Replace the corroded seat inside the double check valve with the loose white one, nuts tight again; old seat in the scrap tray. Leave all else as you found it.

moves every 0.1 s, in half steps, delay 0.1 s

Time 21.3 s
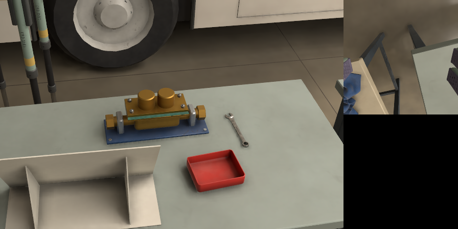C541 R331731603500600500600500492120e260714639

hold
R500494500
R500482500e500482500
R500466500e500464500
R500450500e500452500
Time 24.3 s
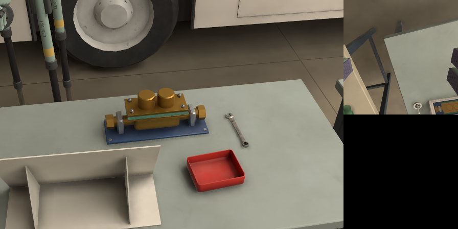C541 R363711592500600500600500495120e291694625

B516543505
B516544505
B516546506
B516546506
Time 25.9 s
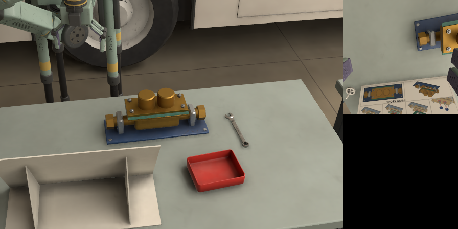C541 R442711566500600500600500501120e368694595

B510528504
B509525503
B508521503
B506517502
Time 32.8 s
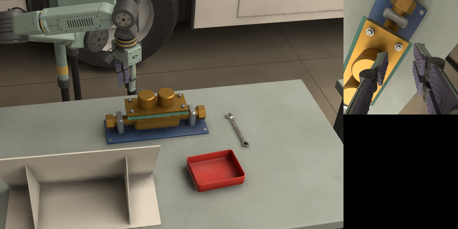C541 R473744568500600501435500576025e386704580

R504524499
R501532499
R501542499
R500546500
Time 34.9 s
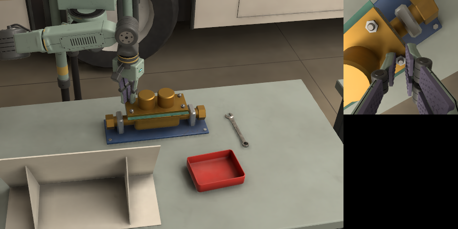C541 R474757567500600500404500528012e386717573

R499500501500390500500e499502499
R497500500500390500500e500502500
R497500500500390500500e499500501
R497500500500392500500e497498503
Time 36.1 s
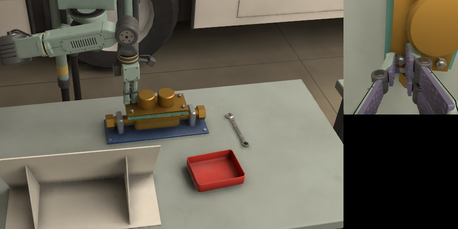C541 R474757568500600500546500411012e386719572

R497500497500394500500e499498501
R497500497500392500500e497496503
R497500497500390500500e500502500
R497500497497394500500e500496503
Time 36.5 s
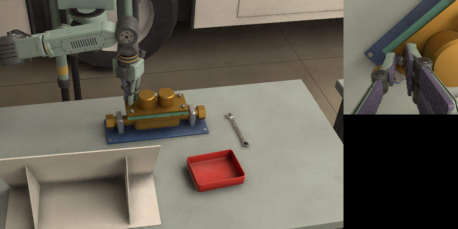C541 R474757568500600501595500468012e386719572

R499500496497392500500e500500500
R499500496500392500500e499498501
R499500496500392500500e497496503
R500500497500396500500e500500500
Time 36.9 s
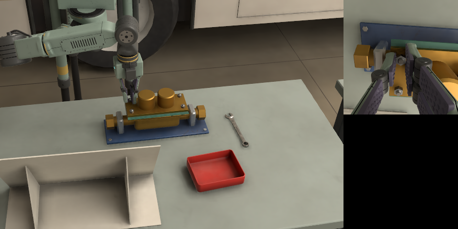C541 R474757568500600501590499543012e386718573

R500500497499406499500
R500500497499436499500
R500500497499468499510
R500500497499490501506
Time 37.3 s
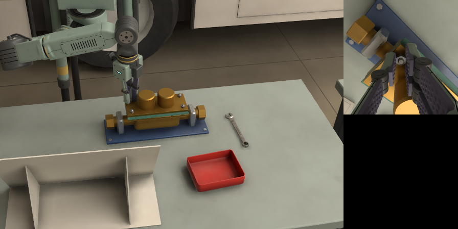C541 R473757568501600501553499585012e387722571

hold
hold
R500500500500508500500
R500500500500546500500
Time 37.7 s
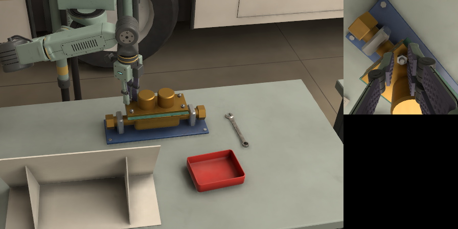C541 R473757567500600500551500586018e387722571

R500500500500586500500e486452526
R499500501500608500500
R500500500499610499500
R500500500499612499500e495470520
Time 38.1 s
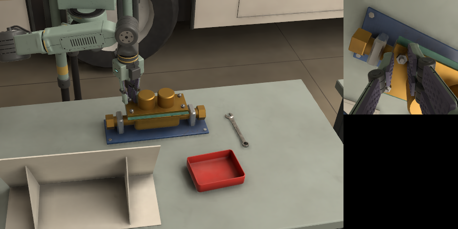C541 R473757567500600500591500541018e385711577

R500500500500612500500e497482511
R501500501501612499500e500494503
R500500500500614500500e500504497
R500500500500614500500e500502500
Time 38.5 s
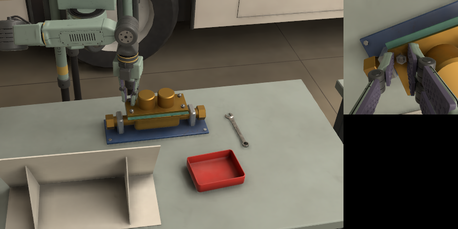C541 R474757567500600500593500464018e385710578

R500500500500614500500e501498501
R500498500500614500500e500504497
R500500500500612500500e500500500
R501502499500610500500e501496501
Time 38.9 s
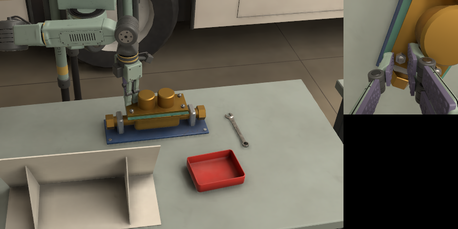C541 R473757567500600500538500407018e385710578

R500500500500612500500e501506496
R500498500500614500500e500500500
R500500500500612500500e500496503
R500500500500614500500e501502499
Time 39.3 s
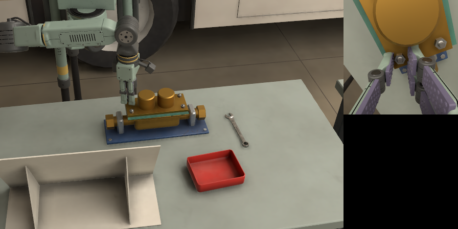C541 R473757567500600500460500409018e385709578

R500500500500612500500e500500500
R500500500500612500500e499498501
R500500500500612500500e501506496
R500500500500610500500e500500500
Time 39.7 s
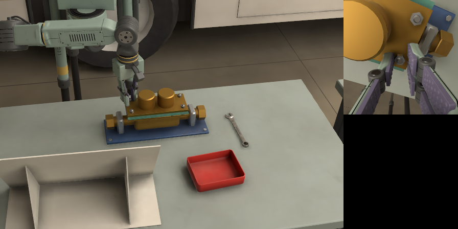C541 R473757567500600500406500466018e385710577

R500502500500612500500e501498501
R500500500501614501500e501502499
R500500500500614500500e500500500
R500500500500612500500e500496503
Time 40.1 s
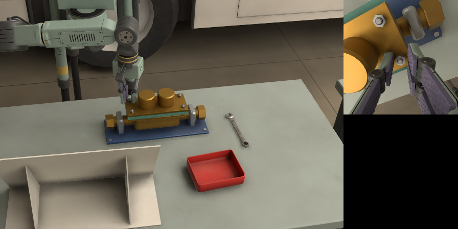C541 R474757567500600501410500544018e385710578

R500500500500604500500e499480513
R500500500500568500500
hold
hold
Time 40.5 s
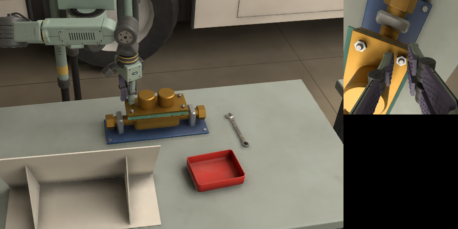C541 R474757567500600500451500587018e384706580

hold
R500500500500500500489
hold
hold
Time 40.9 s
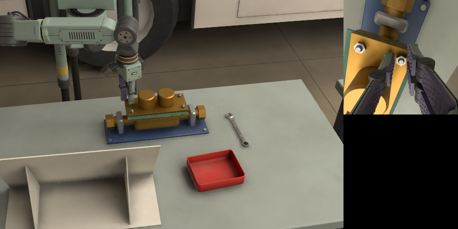C541 R473757567500600500451500587013e384706580

hold
hold
hold
R500500500500456500500
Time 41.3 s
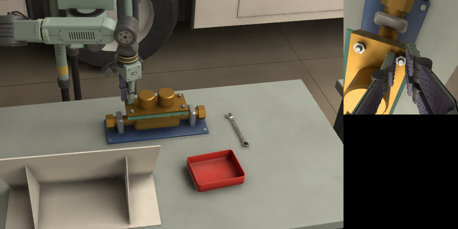C541 R473757567500600500451500587012e384706580

R500500500500412500500e505550469
R500498500500388500500
R500498500500386500500
R500500500500386500500e507532482
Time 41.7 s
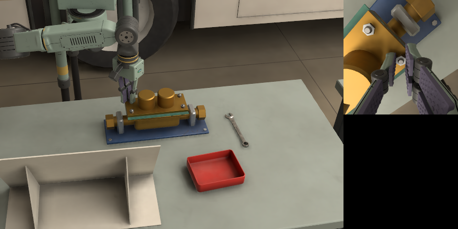C541 R474757567500600500406500535012e386717573

R500500500500388500500e503504497
R497500500500390500500e500502500
R497500500500390500500e499498501
R497500500500386500500e501502499
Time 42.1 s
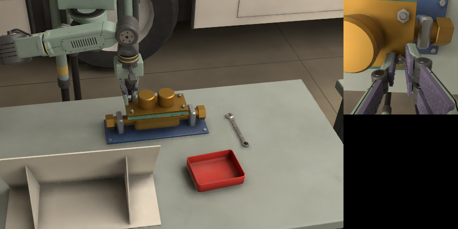C541 R474757567500600500410500457012e386718573

R497500500500386500500e500500500
R497500500500388500500e499500501
R497500500500388500500e500496503
R496500499500388500500e500496503
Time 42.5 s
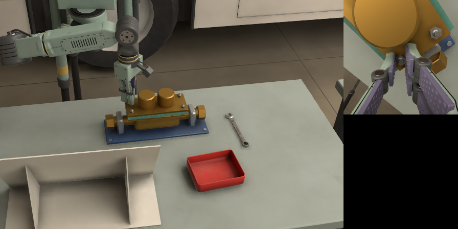C541 R474757568500600500468500405012e386718573

R496500499499388501500e500494503
R497500497499384501500e501502499
R497500497499386501500e499498501
R497500497500390500500e500502500
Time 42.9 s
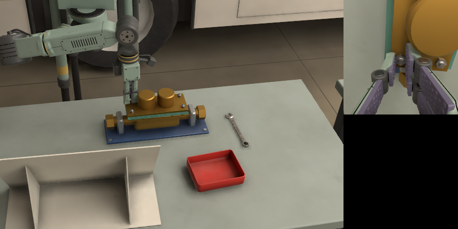C541 R474757568500600500547500412012e386718573

R497500497500390500500e500502500
R497500497500388500500e500500500
R497500497499388501500e499496501
R499500496499388501500e497494503
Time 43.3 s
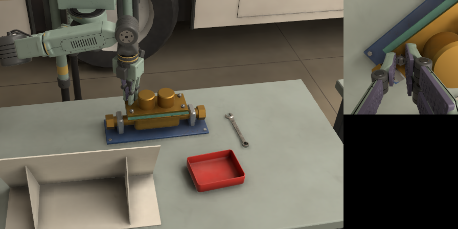C541 R474757568500600500596500471012e386718573

R499500496500386500500e497496503
R499500496500388500500e499504499
R499500496499388499500e499500501
R500500497499392499500e501510496
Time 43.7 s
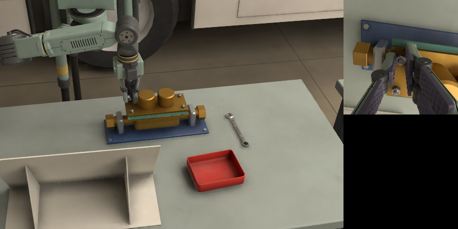C541 R474757568500600501587499550012e386719573

R500500497499402499500e499498501
R500500497500434500500e499492504
R500500497500468500510
R500500497500490500506
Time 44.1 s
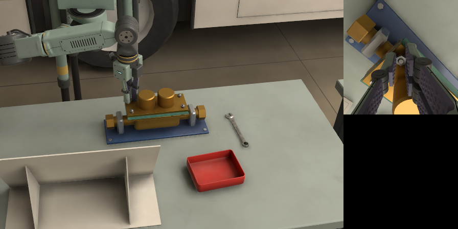C541 R473757568500600501552499585013e386718573

R499500499499498499500
hold
R501500501499508501500
R503500500499546501500
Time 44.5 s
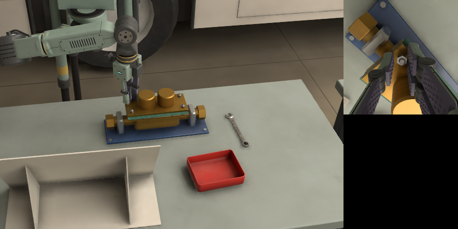C541 R473757567500600500553500585018e386718573

R500500500500586500500
R497498500500606500500
R500500500500612500500e496468518
R501500501500612500500e500490506
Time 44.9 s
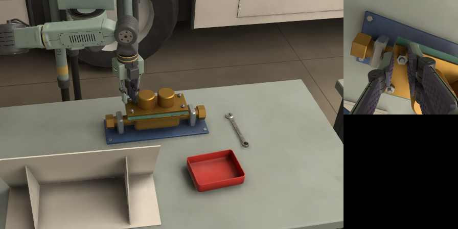C541 R473757567500600500595500533018e385710577

R500500500501614499500e500500500
R500500500500614500500e499500499
R500500500500614500500e499502499
R500502500500612500500e500492506
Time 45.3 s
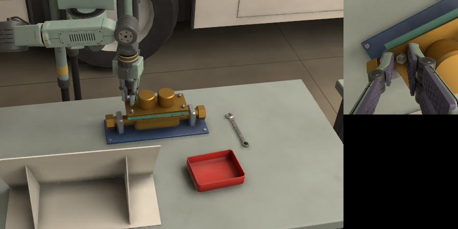C541 R473757567500600500589500454018e385710577

R500500500500612500500e500496503
R500498500500614500500e500504497
R500500500500614500500e500500500
R501500499500612500500e500498500
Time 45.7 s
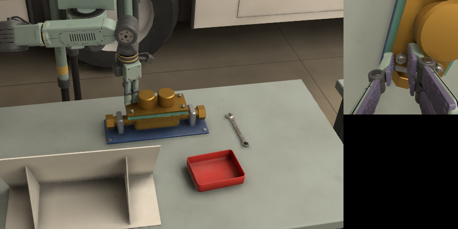C541 R473757567500600500528500404018e385709578

R500500500500612500500e501504499
R500500500500614500500e501498501
R500500500500612500500e500500500
R500500500500612500500e501506496
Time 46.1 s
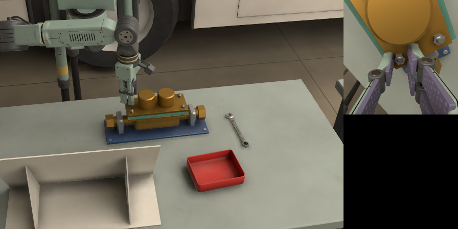C541 R473757567500600500450500413018e385709578

R500500500500612500500e501498501
R500500500500612500500e501496501
R500500500500614500500e501502499
R500500500500612500500e501498501
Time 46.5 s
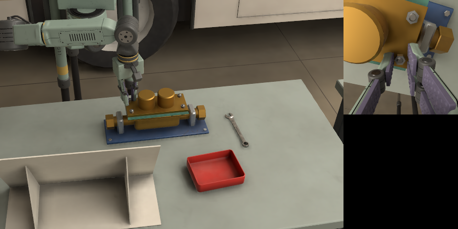C541 R474757567500600500403500475018e385709578

R500500500501612501500e500500500
R500500500500612500500e503504497
R500500500500614500500e499498501
R500500500500612500500e499498501
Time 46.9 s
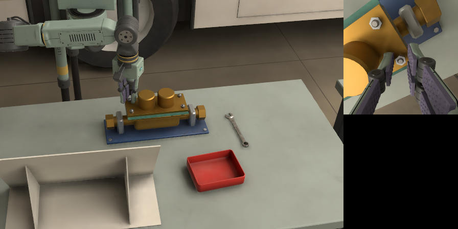C541 R474757567500600500415500552018e385709578

R500500500500606500489e500488508
R500500500500568500500
R499500499501528501500
R500498500500506500500
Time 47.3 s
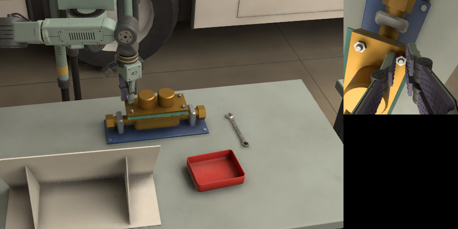C541 R474757567500600501451500587012e384707579

hold
hold
hold
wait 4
R500496500500456500500
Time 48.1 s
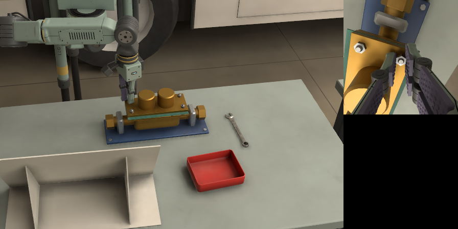C541 R474757567500600500452500588012e384707579

R500496500500410500500e507550467
R500496500500388500500
R500496500500390500500
R499498501500386500500e505526486
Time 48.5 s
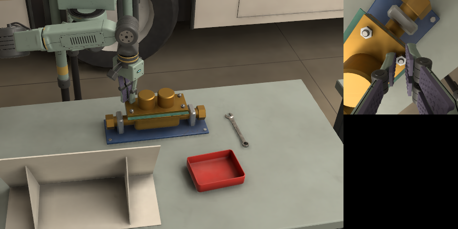C541 R474757567500600500411500545012e386717573

R497498500500386500500e501504499
R497498500500388500500e496494504
R497498500500390500500e500494503
R497498500500386500500e500494503
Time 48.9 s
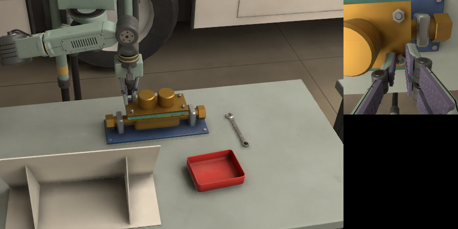C541 R474757567500600500406500467012e386718573

R497498500500386500500e501504499
R497498500500388500500e501498501
R496498499500388500500e503500500
R496498499499390501500e500500500
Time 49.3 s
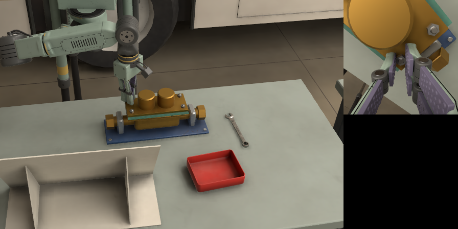C541 R474757568500600500459500409012e386718573

R496498499499388501500e499492504
R497498497499386501500e500494503
R497498497499388501500e499496501
R497498497500388500500e497496503
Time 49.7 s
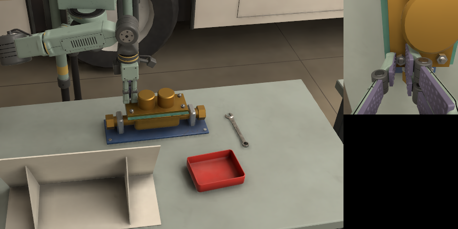C541 R474757568500600500538500407012e386718573

R497498497500388500500e500502500
R497498497499386501500e500500500
R497498497499388501500e499490504
R499498496499388499500e497496503
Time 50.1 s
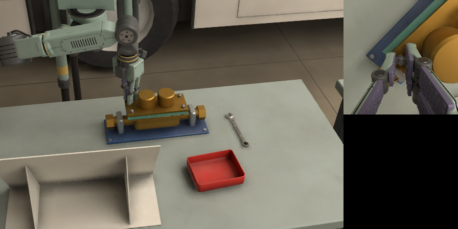C541 R474757568500600500593500463012e386718573

R499498496499388499500e497498503
R499498496499386499500e501504499
R500498497499390501500e501500499
R500498497500392500500e501494501
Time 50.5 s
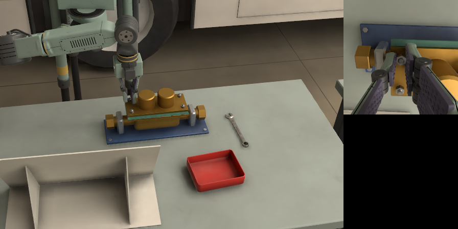C541 R473757568500600501591499541012e386719572

R500498500500402500500e499496501
R500498500499432499500
R500498500499468499510
R500498500500490500506
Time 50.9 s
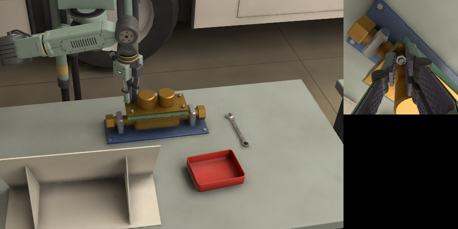C541 R474757567500600500554500584012e386719572

hold
hold
R500500500500508500500
R500500500500544500500
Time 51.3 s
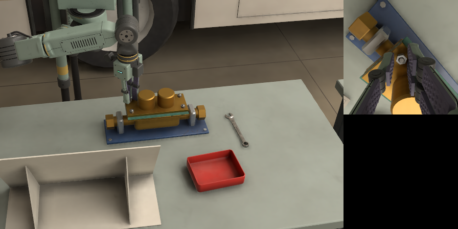C541 R474757567500600500552500585018e386719572

R500500500500586500500e491452527
R500500500500608500500
R499500501500612500500e493456527
R499500499500612500500e496482513
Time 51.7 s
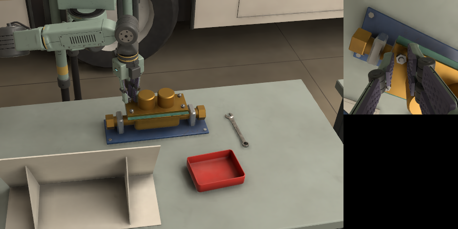C541 R474757568500600500591500541018e385710578

R500500497500610500500e500498500
R501500499500612500500e501502499
R501500501500612500500e500500500
R500500500500612500500e500502500
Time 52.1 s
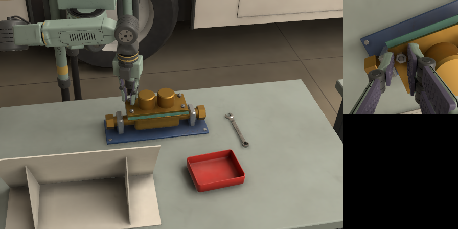C541 R474757567500600500593500463018e385709578

R500498500500612500500e500508494
R500500500500612500500e500500500
R500500500500612500500e499496501
R499500499500612500500e499504499
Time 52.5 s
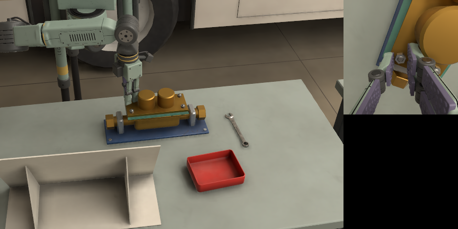C541 R473757567500600500538500408018e385709578

R500500500500614500500e500500500
R500500500500614500500e501498501
R500500500499614501500e503502497
R500500500500612500500e500500500
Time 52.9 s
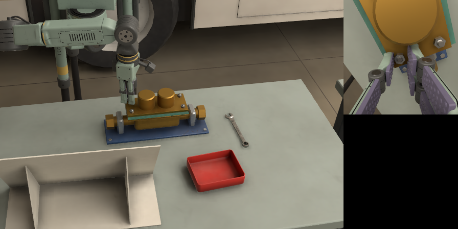C541 R473756567500600500460500408018e385710577

R500500500500614500500e501498501
R500500500500612500500e500504497
R500500500500612500500e500500500
R500500500500614500500e500496503
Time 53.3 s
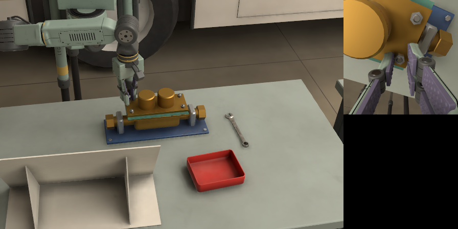C541 R473757567500600500406500465018e385710577

R500500500500614500500e501504499
R500500500500610500500e500500500
R500500500500614500500e500496503
R500500500500614500500e500494503
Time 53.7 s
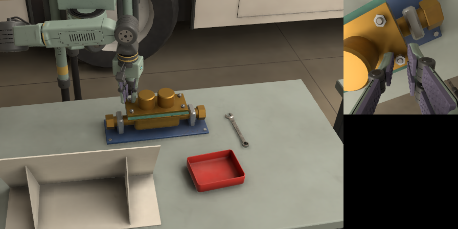C541 R473757567500600500410500544018e385709578

R500500500500604500490e500494503
R500500500500568500500
R500500500500528500500
hold
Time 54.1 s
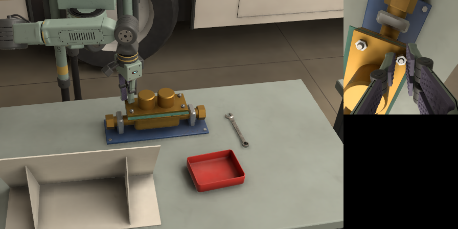C541 R474757567500600500451500587013e385708579

hold
hold
hold
R500500500500456500500
R500500500500412500500e507550470
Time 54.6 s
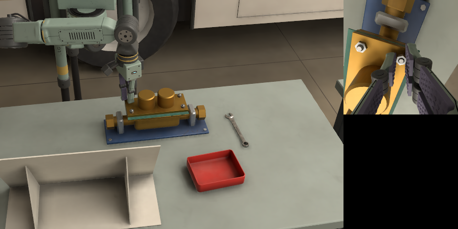C541 R474757567500600500449500586012e385709578

R499500501501390501500
R499500501500386500500e508540477
R499500501500388500500e504524487
R497500500500386500500e500506497
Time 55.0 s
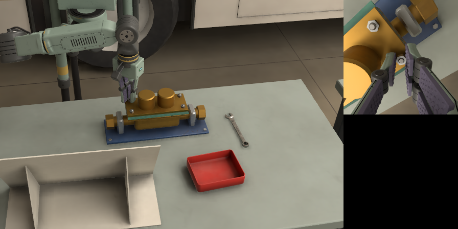C541 R474757567500600500403500526012e386718573

R497500500501388501500e503504497
R497500500501388501500e500498500
R497500500500388500500e497490506
R497500500500388500500e497496503
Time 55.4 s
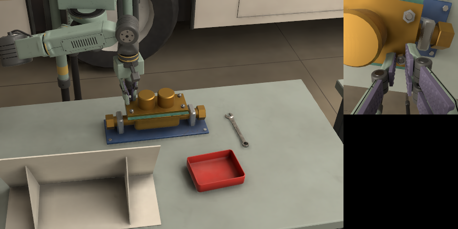C541 R474756568500600501415500448012e386718573

R496500499499388501500e500500500
R496500499499388501500e499498501
R497500497499388501500e499504499
R497500497500390500500e499500501
